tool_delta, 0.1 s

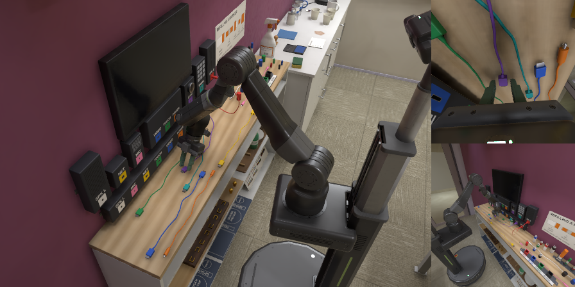R -129 1087 1058, -26 90 -33, 79 0 -61, 32. Base. Camera 1113, 0 67 74, 100 0 0

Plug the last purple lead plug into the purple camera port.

R504500508 B500500500
